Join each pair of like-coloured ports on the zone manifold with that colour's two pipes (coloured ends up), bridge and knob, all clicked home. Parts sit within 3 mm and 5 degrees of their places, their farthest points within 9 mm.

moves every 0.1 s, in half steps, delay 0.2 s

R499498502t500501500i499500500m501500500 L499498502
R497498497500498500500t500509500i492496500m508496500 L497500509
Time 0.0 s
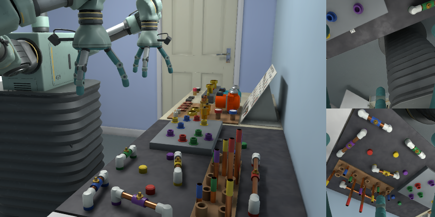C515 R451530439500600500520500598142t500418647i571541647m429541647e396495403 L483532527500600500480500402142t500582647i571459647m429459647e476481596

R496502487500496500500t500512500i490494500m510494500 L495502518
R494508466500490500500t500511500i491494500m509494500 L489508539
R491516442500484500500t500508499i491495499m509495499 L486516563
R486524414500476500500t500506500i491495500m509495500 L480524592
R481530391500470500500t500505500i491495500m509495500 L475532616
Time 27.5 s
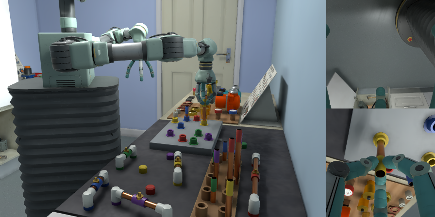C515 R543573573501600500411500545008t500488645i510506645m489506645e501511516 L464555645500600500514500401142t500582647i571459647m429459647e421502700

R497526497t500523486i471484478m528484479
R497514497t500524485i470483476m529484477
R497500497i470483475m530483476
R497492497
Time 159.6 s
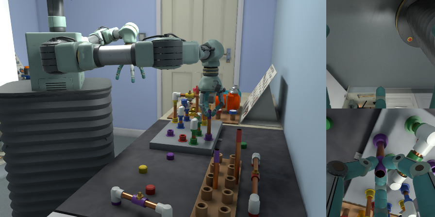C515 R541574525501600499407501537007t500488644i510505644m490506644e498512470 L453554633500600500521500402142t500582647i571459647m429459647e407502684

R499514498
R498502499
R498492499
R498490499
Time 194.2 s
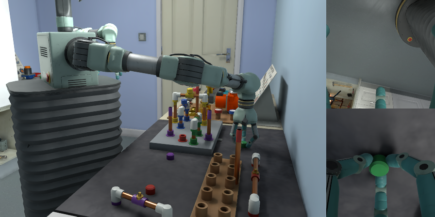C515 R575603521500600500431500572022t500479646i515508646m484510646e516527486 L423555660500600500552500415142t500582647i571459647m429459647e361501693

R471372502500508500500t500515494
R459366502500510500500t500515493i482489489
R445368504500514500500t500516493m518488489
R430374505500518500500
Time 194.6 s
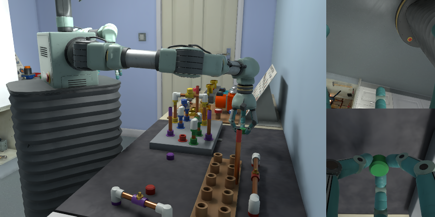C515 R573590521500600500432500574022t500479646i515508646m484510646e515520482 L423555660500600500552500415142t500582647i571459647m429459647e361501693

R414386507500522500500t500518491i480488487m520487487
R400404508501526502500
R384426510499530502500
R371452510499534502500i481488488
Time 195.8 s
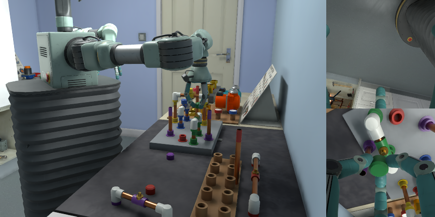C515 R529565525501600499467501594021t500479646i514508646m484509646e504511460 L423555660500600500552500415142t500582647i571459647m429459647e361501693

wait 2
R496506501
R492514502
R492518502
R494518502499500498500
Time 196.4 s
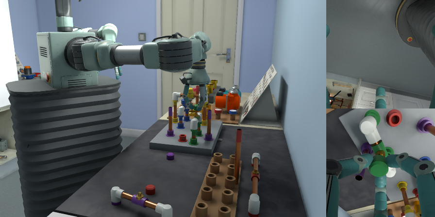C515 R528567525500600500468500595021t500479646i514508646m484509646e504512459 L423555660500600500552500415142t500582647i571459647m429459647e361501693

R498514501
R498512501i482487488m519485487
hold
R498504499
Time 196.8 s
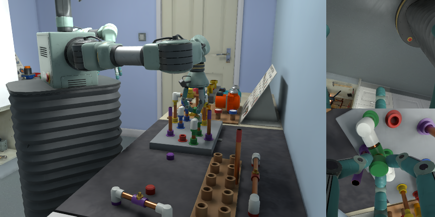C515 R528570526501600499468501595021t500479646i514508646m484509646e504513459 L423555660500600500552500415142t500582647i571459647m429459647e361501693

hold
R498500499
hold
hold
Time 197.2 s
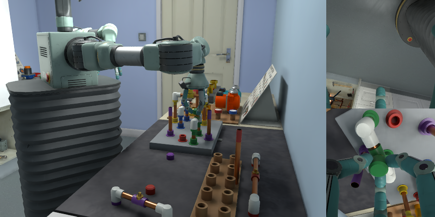C515 R528571526501600499468501595021t500479646i514508645m484509645e504514459 L423555660500600500552500415142t500582647i571459647m429459647e361501693

R498506499t500527485i472482479m529480478
R498516499t500534478i465478469m536476467
R498524499t500534477i465478468m537476466
R498528499
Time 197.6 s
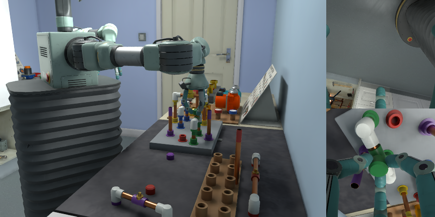C515 R528572526501600499468501595021t500479646i514508645m484509645e504514459 L423555660500600500552500415142t500582647i571459647m429459647e361501693

R498530499
R499534498
R499536498t500533480i464479467m538478467
R499532498
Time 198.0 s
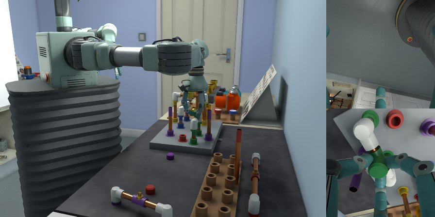C515 R528574526502600500468501595019t500479645i513507644m485509645e504515459 L422555660500600500552500415142t500582647i571459647m429459647e361501693

R499522496
R499510496
R499498496
R499490498
R499488498
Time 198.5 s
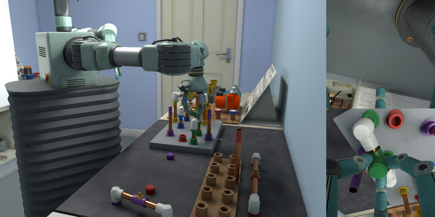C515 R528574526502600499468501595019t500479645i512508644m485509644e504515460 L422555660500600500552500415142t500582647i571459647m429459647e362501693

hold
R498490499
Ri463478465m537477466
hold
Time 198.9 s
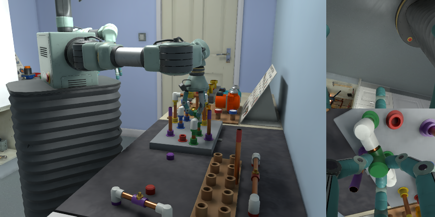C515 R528573526501600499468501595019t500480645i513508645m485510645e504515460 L423555660500600500552500415142t500582647i571459647m429459647e361501693

hold
Rt500518491i479487485m522487486
R498494501t500501500i499500500m501500500
Rt500499500i501501500m499501500
R498494499t500498500i501501500m498501500
R498484499t500497499i502501499m498501499
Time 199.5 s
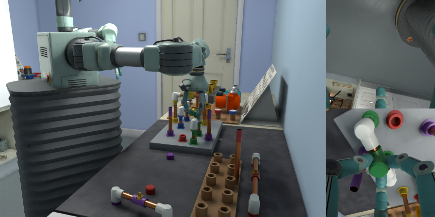C515 R528573526501600499468501595021t500479645i514508645m484510646e504515459 L423555660500600500553500415142t500582647i571459647m429459647e361501693

R498468499t500494500i508504500m495503500
R498448499t500493500i510505500m493503500
R498434501t500496501i508504501m494502501
R498436501t500499501
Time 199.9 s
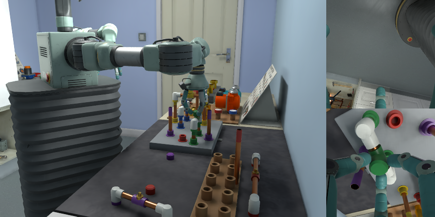C515 R528571525501600499468501595029t500475645i517510645m481512645e504514459 L423555660500600500552500415142t500582647i571459647m429459647e361501693

R498448501
R498468499
hold
hold
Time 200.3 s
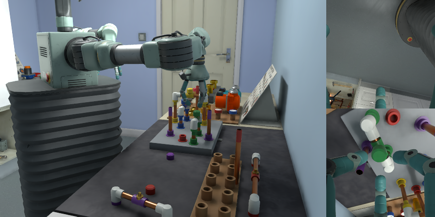C515 R528562526501600499468501595041t500471647i525514646m475514646e504511460 L423555660500600500552500415142t500582647i571459647m429459647e361501693

hold
hold
B498498496
B492491485
B484481468
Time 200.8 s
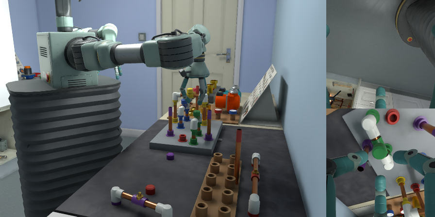C515 R528560525501600499468501595041t500471647i525514646m475514646e504510460 L423555660500600500552500415142t500582647i571459647m429459647e361501693

B475471451
B468463437
B463458428
B461456424
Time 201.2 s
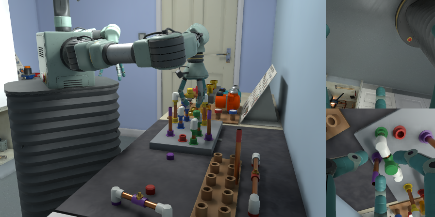C515 R524560509501600498475502597041t500471647i525514646m475514646e495510443 L429555651500600499546499411142t500582647i571459647m429459647e370501687

B461458426
B464461432
B470468443
B479475457
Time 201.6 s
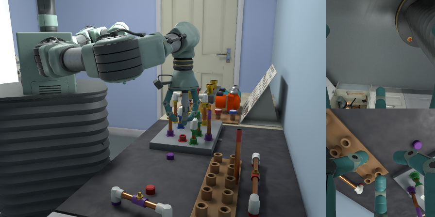C515 R508561459501600500495500600041t500471647i525514646m475514646e467510403 L444554617500600501527501404142t500582647i571459647m429459647e393501666

B488486474
hold
hold
hold
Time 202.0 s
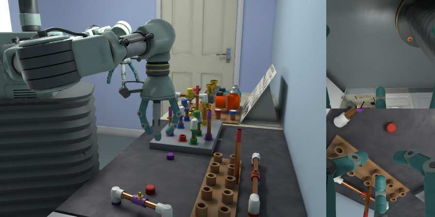C515 R492560431501600500508500600041t500471647i525514646m475514646e445510381 L448554596500600501515501401142t500582647i571459647m429459647e405502651

hold
hold
hold
hold
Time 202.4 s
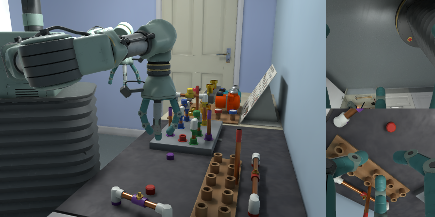C515 R493560432500600499508501600041t500471647i525514646m475514646e444510381 L449555597500600500515500401142t500582647i571459647m429459647e405501652

hold
hold
hold
hold
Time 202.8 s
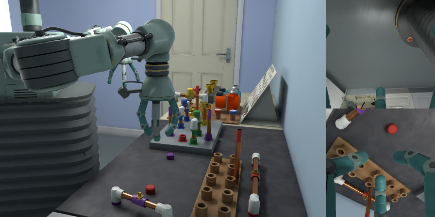C515 R492561431501600499508501600041t500471647i525514646m475514646e444510381 L449554596500600500515500401142t500582647i571459647m429459647e405501651

hold
hold
R494492495500504500500t500499500i501501500m499501500
R490486488500510500500
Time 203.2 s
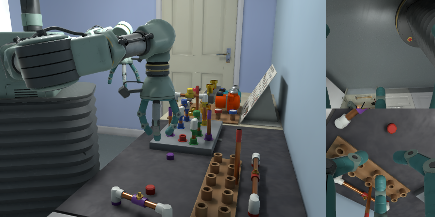C515 R492561431500600499508501600041t500471647i525514646m475514646e444510381 L449555596500600500515500401142t500582647i571459647m429459647e405501651

R482486476500522500500
R472492463500532500500
R465508452500540500500
R463528448502544499500
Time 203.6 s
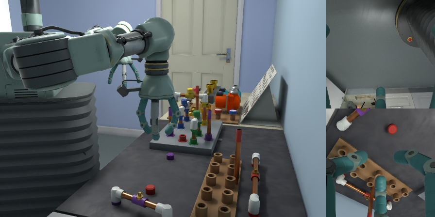C515 R491559430500600499512501599043t500470647i525515646m474515646e443510380 L449555596500600500515500401142t500582647i571459647m429459647e405501651

R463556447502546499500
R463582448502544499500
R468604456501538502500
R474616464500530500500
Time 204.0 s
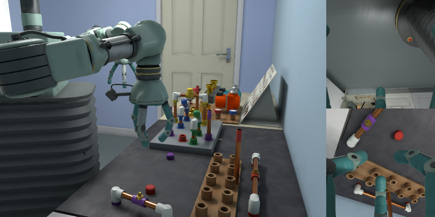C515 R486563423501600500534500594043t500470647i526515646m474515646e435512375 L449555596500600500515500401142t500582647i571459647m429459647e405501651

R480612477500522500500
R487600485
R491576492500508500500
R495552497
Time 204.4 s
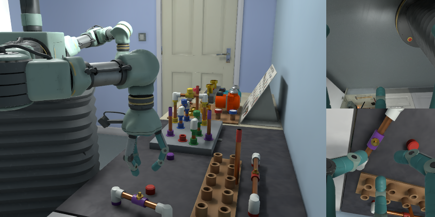C515 R482580416500600500551500586043t500470647i526515646m474515646e427517372 L449555596500600500515500401142t500582647i571459647m429459647e405501651

R496528499
hold
R498502501
hold
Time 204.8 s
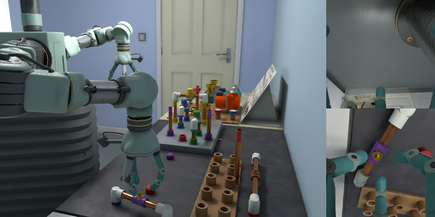C515 R481590415500600500554500584043t500470647i526515646m474515646e427519372 L449555596500600500515500401142t500582647i571459647m429459647e405501651

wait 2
R498510501
R498524501
R498536501
R500540500t500504500i497498500m503498500
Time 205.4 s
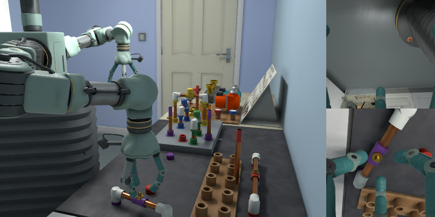C515 R481591415500600500554500584043t500470647i526515646m474515646e427520372 L449555596500600500515500401142t500582647i571459647m429459647e405501651

R500532500t500505500m504498500
R498522501t500505500i497498500m504498500
R498510501t500505500i497498500m504498500
Rt500505500i497498500m504498500
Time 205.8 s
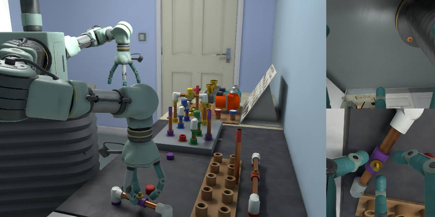C515 R481597415500600500554500584039t500473647i524514646m476514646e428521372 L449555596500600500515500401142t500582647i571459647m429459647e405501651

Rt500499500i497498500m504497500
Rt500501500i499499500m501499500
Rt500511496i488493495m512492494
Rt500521490i477487487m523486486
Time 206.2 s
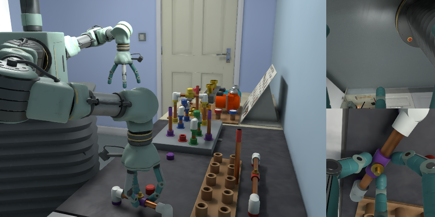C515 R481599415500600500554500584032t500476647i521513647m480512647e428522373 L449555596500600500515500401142t500582647i571459647m429459647e405501651

Rt500526486i471483480m530482479
Ri476483483m525483482
Rt500526486
R498498501i484484487m516483486
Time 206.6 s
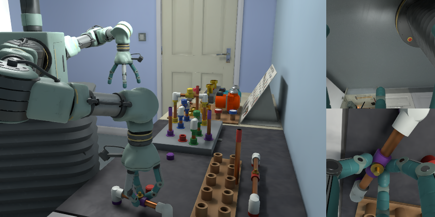C515 R481599415500600500554500584015t500479646i507511641m493511641e428522373 L449555596500600500515500401142t500582647i571459647m429459647e405501651

hold
hold
hold
hold
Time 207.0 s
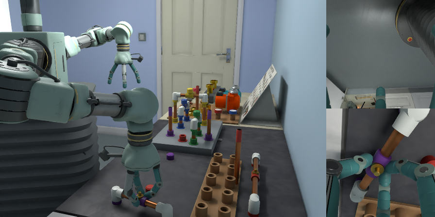C515 R481599415500600500554500584015t500479646i506511641m494511641e428522373 L449555596500600500515500401142t500582647i571459647m429459647e405501651

hold
R498500501
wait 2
R499484502
R500466506
R506432519502498499500
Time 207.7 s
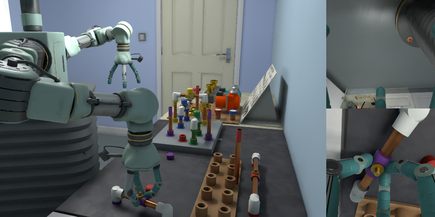C515 R481599415500600500553500584015t500479646i506511641m494511641e428522373 L449555596500600500515500401142t500582647i571459647m429459647e405501651

R511404536
R521386561500496500500e548474519
R527386582498494501500e573470532 Le502498499
R533394601498492501500
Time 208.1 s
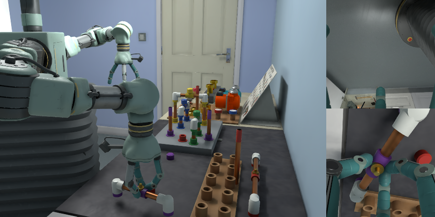C515 R482592417500600500553500585015t500479646i506511641m494511642e429520373 L449555596500600500515500401142t500582647i571459647m429459647e405501651

R536406612498492501500
R539416620500492500500
R540426626500494500500
R542434630500492500500
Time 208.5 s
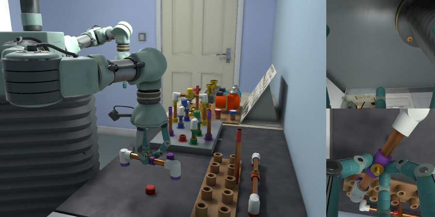C515 R487575431500600500550500587015t500479646i506511641m494511642e441516378 L449555596500600500515500401142t500582647i571459647m429459647e405501651

R543442633498492501500
R546448637500492500500
R544456639500492500500
R544462639500492500500
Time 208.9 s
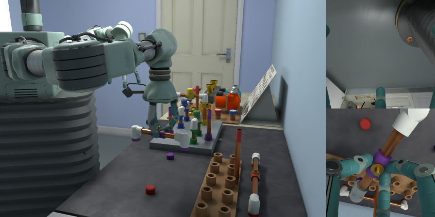C515 R494565451500600499547501589015t500479646i506511641m494511642e458512391 L449555596500600500515500401142t500582647i571459647m429459647e405501651

R544466639500492500500
R546472638500490500500
R547474640500490500500
R547480640499490498500
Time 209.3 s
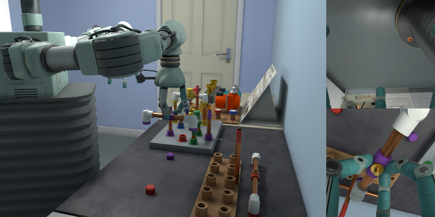C515 R501559472499600499543502590015t500479646i506511641m494511642e473508410 L449555597500600500515500401142t500582647i571459647m429459647e405501651

R545484641499492498500
R545488641499492498500
R545492641500492500500
R546496638500490500500
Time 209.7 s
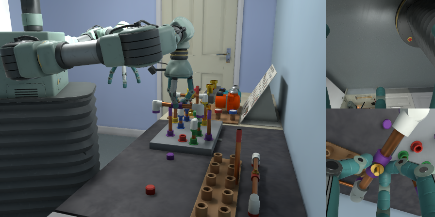C515 R509556494499600498538502592015t500479646i506511641m494511642e482505431 L449555597500600500515500401142t500582647i571459647m429459647e405501651

R546500637500492500500
R542504623499492498500
R535506607499494498500
R526508578
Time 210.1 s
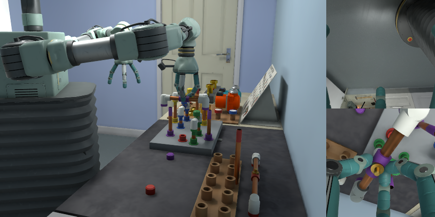C515 R517555517498600497534503594015t500479646i506511641m494511642e486503455 L449555597500600500515500401142t500582647i571459647m429459647e405501651

R516508552501496498500
R508506525
hold
hold
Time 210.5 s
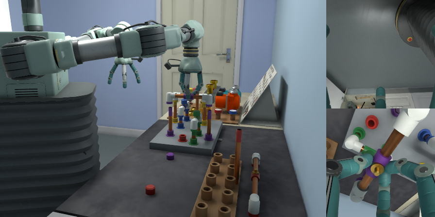C515 R521556531498600497531504595015t500479646i506511641m494511642e484503474 L449555597500600500515500401142t500582647i571459647m429459647e405501651

hold
hold
hold
hold
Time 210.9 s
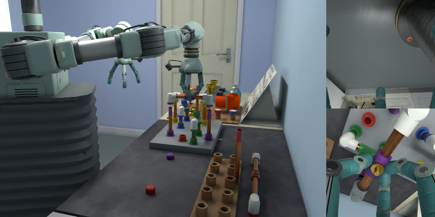C515 R522557533499600497530503595015t500479646i506511641m494511642e484503475 L449555597500600500515500401142t500582647i571459647m429459647e405501651

R497496497
R496496495
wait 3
R498504494498500501500
R498514494499500502500
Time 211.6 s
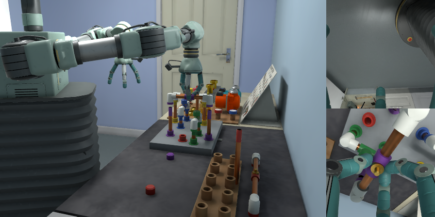C515 R522557533499600497530503595015t500479646i506511641m494511642e484503475 L449555597500600500515500401142t500582647i571459647m429459647e405501651

R498518494
R498520494
R499520496
R497524497
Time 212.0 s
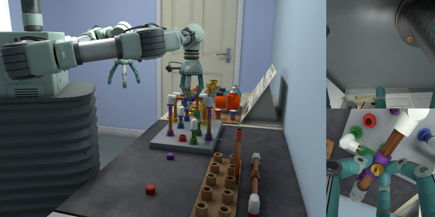C515 R522560532498600497530504595015t500479646i506511641m494511642e484504475 L449555597500600500515500401142t500582647i571459647m429459647e405501651

R497518497
hold
hold
hold
